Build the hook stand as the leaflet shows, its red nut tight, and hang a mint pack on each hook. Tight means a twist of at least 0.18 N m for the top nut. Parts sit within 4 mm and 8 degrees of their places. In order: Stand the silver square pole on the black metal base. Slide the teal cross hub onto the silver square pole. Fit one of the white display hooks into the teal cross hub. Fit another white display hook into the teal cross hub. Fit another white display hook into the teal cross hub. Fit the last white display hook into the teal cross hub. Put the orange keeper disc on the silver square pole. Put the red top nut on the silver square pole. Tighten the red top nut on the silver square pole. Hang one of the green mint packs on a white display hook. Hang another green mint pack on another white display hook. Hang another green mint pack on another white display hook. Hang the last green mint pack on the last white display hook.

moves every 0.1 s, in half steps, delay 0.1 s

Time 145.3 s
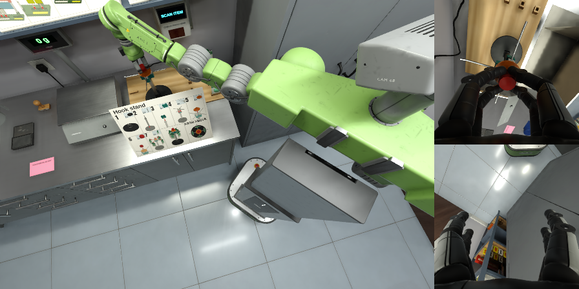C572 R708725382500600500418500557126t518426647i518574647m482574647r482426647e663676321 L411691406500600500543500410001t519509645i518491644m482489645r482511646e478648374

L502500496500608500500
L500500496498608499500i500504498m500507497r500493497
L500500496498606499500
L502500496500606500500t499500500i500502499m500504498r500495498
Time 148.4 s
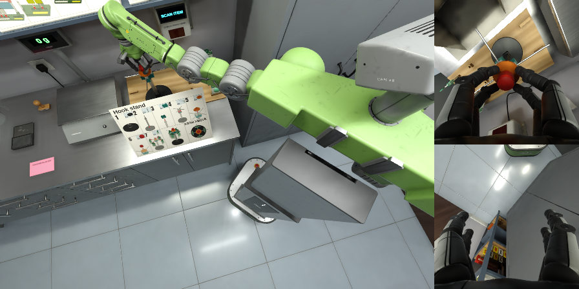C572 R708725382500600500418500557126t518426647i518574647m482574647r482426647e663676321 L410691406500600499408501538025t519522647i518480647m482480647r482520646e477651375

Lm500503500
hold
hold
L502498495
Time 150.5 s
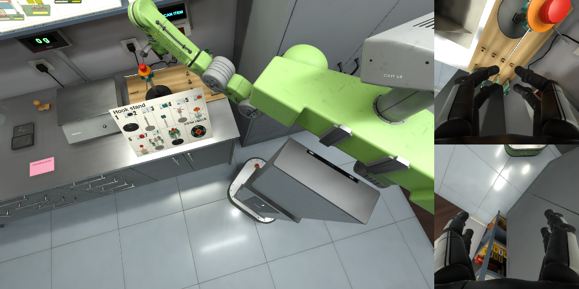C572 R708725382500600500418500558126t518426647i518574647m482574647r482426647e663675321 L441686415505598520429489570025t518521647i518480647m482479647r482521646e499657368

L542554533511532481500
L538556533511532481500
L535556534512530479500
L535556534510528478500
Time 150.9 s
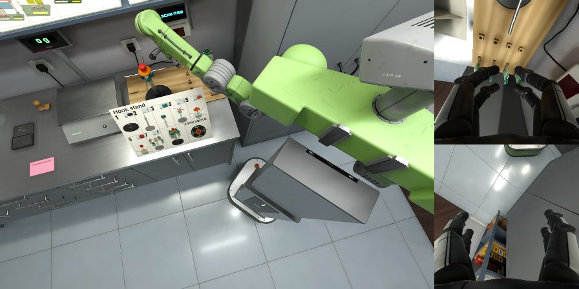C572 R708725382500600500418500557126t518426647i518574647m482574647r482426647e663675321 L451698423524594523447493585025t518521647i518480647m482479647r482521646e499662371

L533556533508528477500
L531558534506526477500e477500531
L533562539503522475500
L536568543499516478500
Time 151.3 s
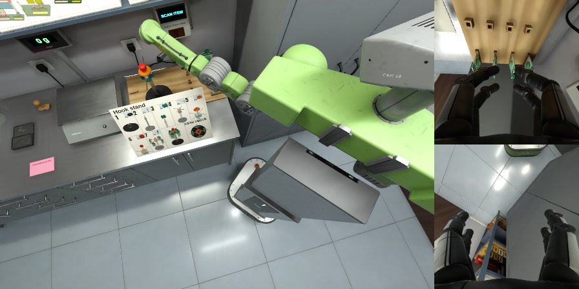C572 R708725382500600500418500557126t518426647i518574647m482574647r482426647e663675321 L459711431545587521466495594025t518521647i518480647m482479647r482521646e495664376

L541572545498508486500
L543568546
L536554536500498500500
L525536522
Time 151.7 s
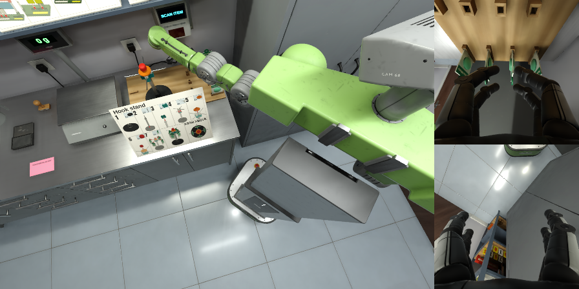C572 R708725382500600500418500557126t518426647i518574647m482574647r482426647e663675321 L467724440557580515473501596025t518521647i518480647m482479647r482521646e493669385

L511516509
L503504499
hold
hold
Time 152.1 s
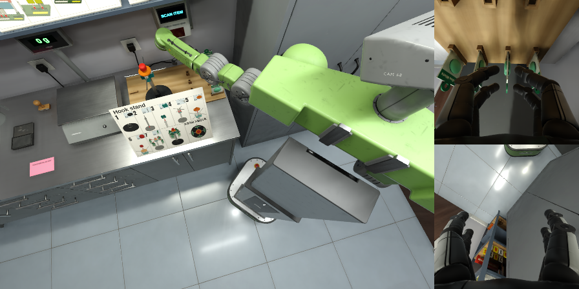C572 R708725382500600500418500558126t518426647i518574647m482574647r482426647e663675321 L471731445557581516473501596025t518521647i518480647m482479647r482521646e494672386

hold
L503500497e502490501
L513514500e509500500
L524528505
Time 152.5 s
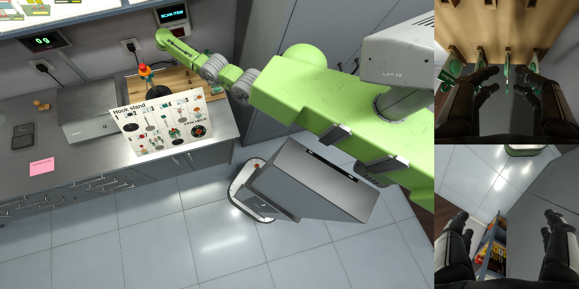C572 R708725382500600500418500557126t518426647i518574647m482574647r482426647e663674321 L471732445557581516472501596025t518521647i518480647m482479647r482521646e495671386

L529534504
L524528505
L513516500
L505504498
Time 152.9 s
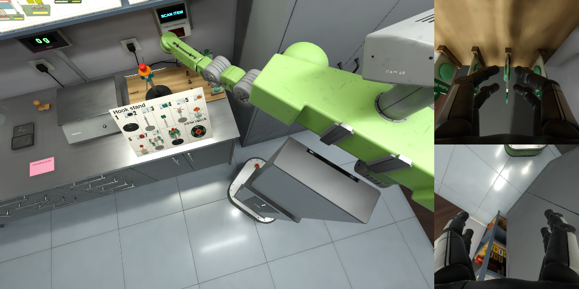C572 R708725382500600500418500557126t518426647i518574647m482574647r482426647e663674321 L476738447557581516472501596025t518521647i518480647m482479647r482521646e498676386

hold
hold
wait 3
L501496498
hold
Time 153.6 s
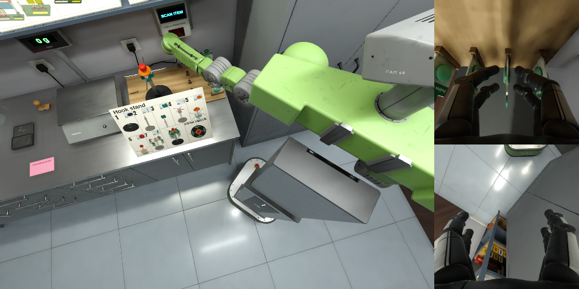C572 R708725382500600500418500557126t518426647i518574647m482574647r482426647e663674321 L477739447557581516472501596025t518521647i518480647m482479647r482521646e498677386

hold
hold
Lt500495500i500505500m500506500r500496501
hold
Lt500495500i500505500m500506500r500496500
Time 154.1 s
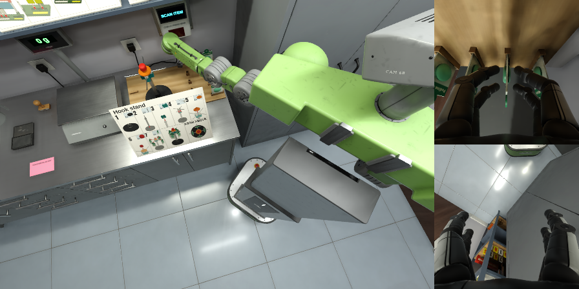C572 R708725382500600500418500557126t518426647i518574647m482574647r482426647e663674321 L477739447557581516472501596021t518518647i518481647m482481647r482519647e498676387

Lt500495500i500505500m500506500r500494500
Lt500495500i500505500m500506500r500494500
Lt500495500i500505500m500506500
Lt500495500i500505500m500506500r500494500
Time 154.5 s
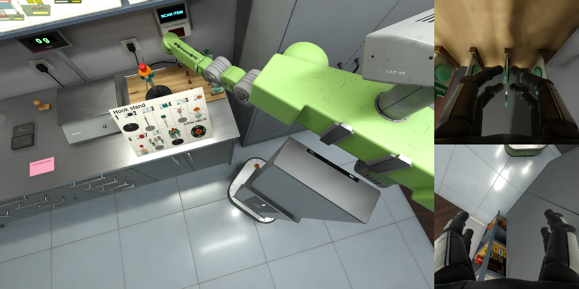C572 R708725382500600500418500557126t518426647i518574647m482574647r482426647e663674321 L477739447557581516472501596008t518512647i518487647m482488647r482513647e498676387

Lt500495500i500505500m500506500r500494500
Lt500495500i500506500m500505500r500494500
Lt500499500i500502500m500503499r500498499
Lt500494496i500510495m500512494r500489494
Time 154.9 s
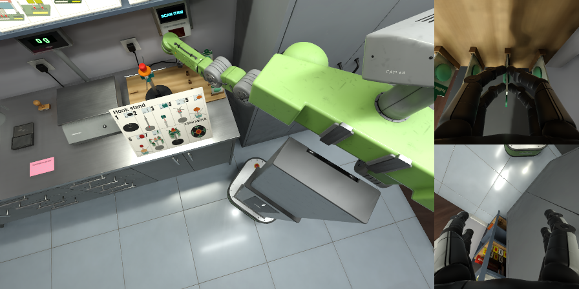C572 R708725382500600500418500557126t518426647i518574647m482574647r482426647e663674321 L477739447557581516472501596000t518507647i518492647m482493648r482509648e498676387

Lt500485491i500522486m500525485r500476486
Lt500476485i500533477m500535475r500464476
Lt500482490i500526484m500529482r500471483
Lt500490494i500516491m500519489r500480490
Lt500497498i500505497m500510496r500490496
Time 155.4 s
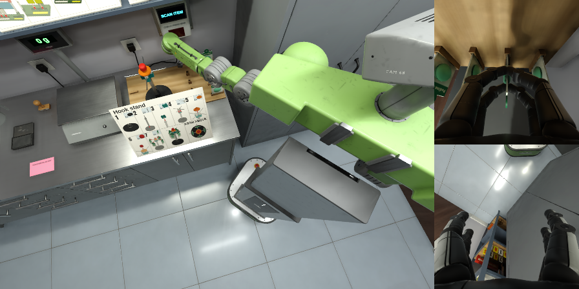C572 R708725382500600500418500557126t518426647i518574647m482574647r482426647e663674321 L477739447557581516472501596000t518505645i518495645m482494646r482507646e498676387

Lt500502499i500499499m500504498r500496498
Lt500501500i500499500m500505498
L500490496t500501500r500495498
L500480496t500496498i500507497m500512495r500488495
L502470496t500485492i500521488m500526485r500474486
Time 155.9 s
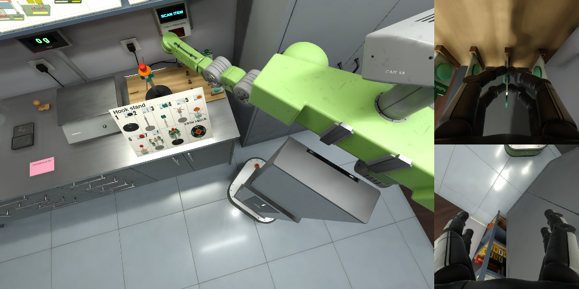C572 R708725382500600500418500557126t518426647i518574647m482574647r482426647e663674321 L477738447557581516472501596000t518508645i518493645m482493647r482509646e498676386

L502466496t500477485i500532477m500537474r500463475
L502464496t500483490i500524484m500530480r500470481
L502466496t500490495i500515492m500522488r500479489
L502476495t500498499i500505498m500512495r500488495
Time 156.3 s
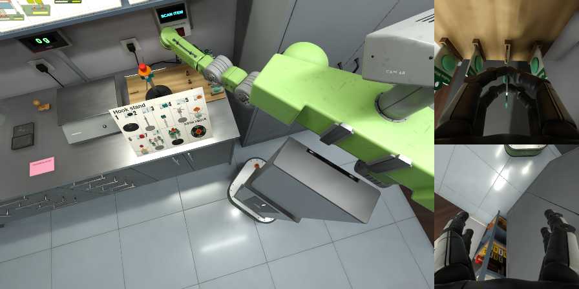C572 R708725382500600500418500557126t518426647i518574647m482574647r482426647e663674321 L476731447557581516472500596000t518505644i518495644m482495646r482507646e499674386

L502488496t500503500i500497501m500504498r500496498
Lt500503500i500497501
Lt500502500r500495498
Lt500496499i500505498m500512495r500488495
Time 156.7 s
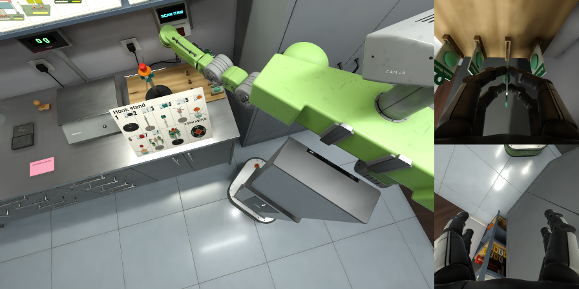C572 R708725382500600500418500557126t518426647i518574647m482574647r482426647e663674321 L477729447557581516472501596000t518508644i518493645m482493647r482509646e499673386

Lt500485493i500520488m500526485r500475486
Lt500476486i500532478m500537474r500463475
Lt500481489i500527482m500533477r500467478
L499494493497494503500t500488493i500518490m500525485r500475486e503508497
L492488490489484504500t500496497i500508496m500516492r500485492
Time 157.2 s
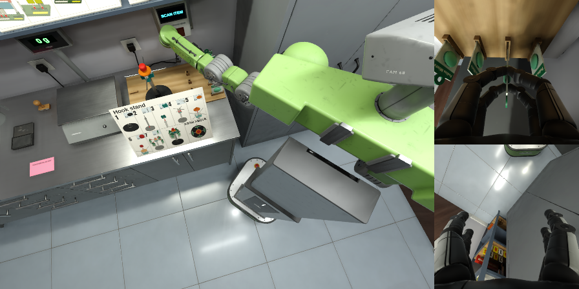C572 R708725382500600500418500557126t518426647i518574647m482574647r482426647e663674321 L477729447557581516472501596000t518505643i518495643m482495646r482507646e499673386

L485480484480472506500t500503501i500498501m500506498r500494498
L476476480471460511500t500504501i500496502m500504498r500496498
L471476478469454515500r500495498
L468476479469452515500t500497498i500504498m500512494r500488495
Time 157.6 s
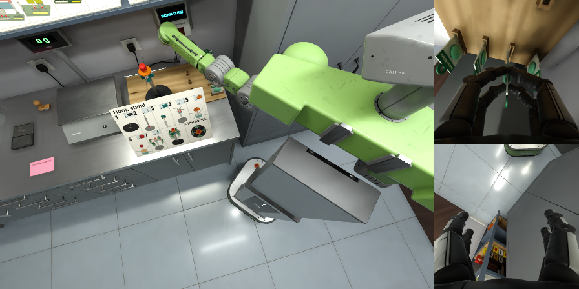C572 R708725382500600500418500557126t518426647i518574647m482574647r482426647e663674321 L473726445549586515453512587000t518508644i518493644m482494647r482509646e500672384

L468478479472450514500t500485492i500520488m500526485r500474486
L464482482474450514500t500476486i500532478m500537474r500463475
L461488484475448515500t500481489i500527482m500534476r500466477
L462490487477448516500t500489494i500518490m500526485r500474485
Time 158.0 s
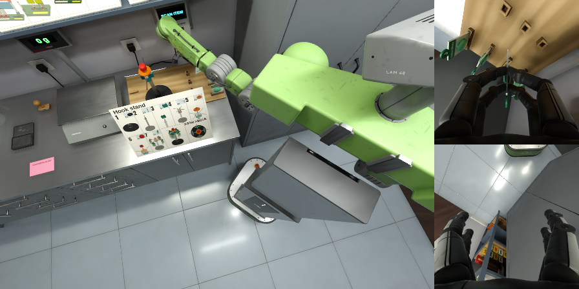C572 R708725382500600500418500557126t518426647i518574647m482574647r482426647e663674321 L465722441534593511423522559000t518505643i518495643m482495646r482507646e501669383

L461494489479446517500t500496498i500509496m500517492r500483492
L459494492483446519500t500503501i500499501m500507497r500493497
L459496494485446519500t500505501i500496502m500504498r500496498
L459498494486446520500t500504501i500496502m500505498r500495498
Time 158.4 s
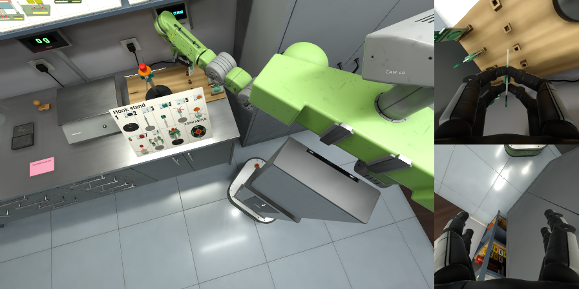C572 R708725382500600500418500557126t518426647i518574647m482574647r482426647e663674321 L455721439519598507403517520000t518507643i518495644m482494647r482508646e501667384

L460498497488444521500t500498499i500503498m500512495r500489495
L460494497493444521500t500486493i500519489m500526485r500474486
L460494497494446522500t500476487i500532478m500537474r500463475
L460492497496446523500t500481489i500526482m500534476r500466477
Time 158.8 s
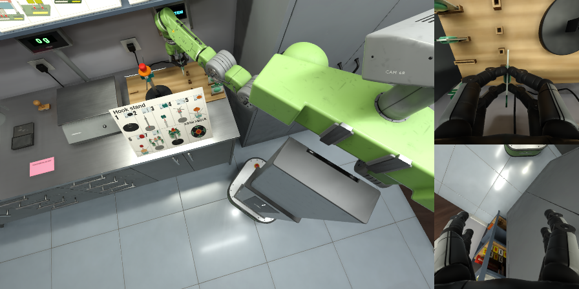C572 R708725382500600500418500557126t518426647i518574647m482574647r482426647e663674321 L445721439502600502403503477000t518507643i518495643m482494646r482508646e501667385

L461490500498444523500t500489494i500517490m500526484r500474485
L461488500500444524500t500496498i500508497m500517492r500484492
L461486498504446526500t500503501i500498502m500507497r500493497
L462484496506446525500t500505501i500495502m500504498r500496498
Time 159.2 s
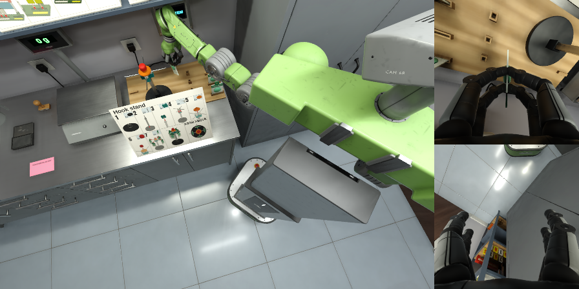C572 R708725382500600500418500557126t518426647i518574647m482574647r482426647e663674321 L436719439486599497422487439000t518506643i518495643m482495646r482508646e501665388

L462482496508446526500t500504501i500495502r500495498
L461480498510446527500t500497499i500504498m500512494r500488495
L464478497513448526500t500485493i500520489m500526485r500474486
L465476495514448526500t500475487i500533478m500537474r500463475
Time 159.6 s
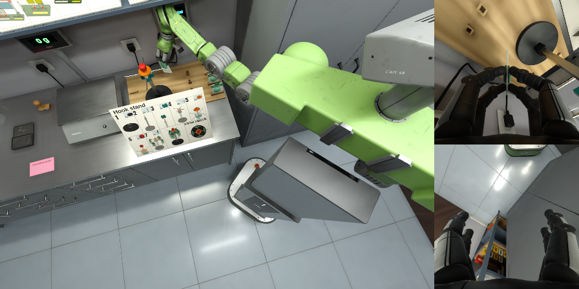C572 R708725382500600500418500557126t518426647i518574647m482574647r482426647e663674321 L427716438469595493457480412002t518510644i518492645m482494646r482509646e501665389

L465476495516450527500t500481489i500526482m500534476r500466477
L467476496518450528500t500488494i500517490m500526485r500474485
L468474494518452528500t500496498i500508496m500517492r500483492
L468472494518458528500t500503501i500498501m500507497r500493497
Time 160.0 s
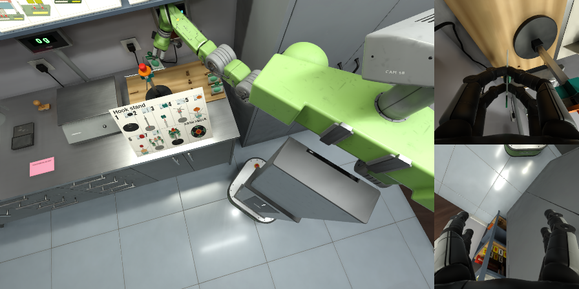C572 R708725382500600500418500557126t518426647i518574647m482574647r482426647e663674321 L418711438455588489498487401000t518505643i518495643m482495646r482507646e501664390

L474478490516468523500t500505501i500496502m500504498r500496498
L486486483511480514500i500496502m500505498r500495498
L494494480507488508500t500497499i500504499m500512495r500489495
L500498487t500485493i500520489m500526485r500474486
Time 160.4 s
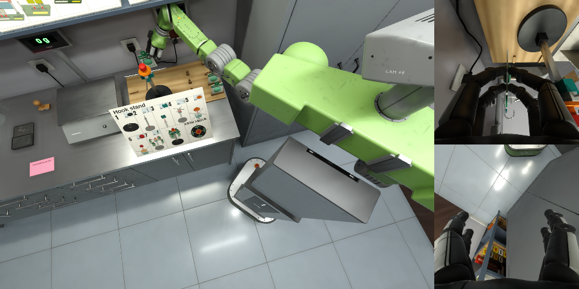C572 R708725382500600500418500557126t518426647i518574647m482574647r482426647e663674321 L412707436444582486524499403002t518510644i518492645m482493647r482509646e501665391

Lt500475487i500533478m500537474r500463475
Lt500481489i500527482m500534477r500466478
Lt500488493i500518489m500526484r500474485
Lt500496498i500509496m500516492r500483492
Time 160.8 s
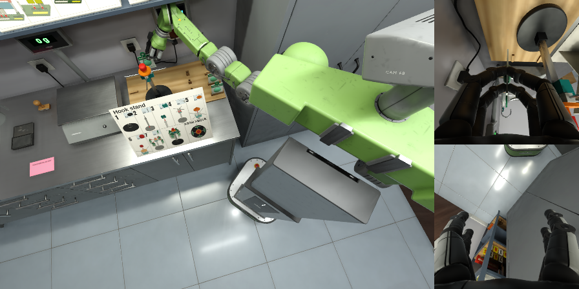C572 R708725382500600500418500558126t518426647i518574647m482574647r482426647e663674321 L412707435443581486526501404000t518505643i518495643m482495646r482507646e501666390

Lt500503501i500499501m500507497r500493497
L501498494t500504501i500496502m500504498r500496498
L504498486497502501500t500504501m500505498
L507498479497504501500t500498499i500503498m500512495r500488495
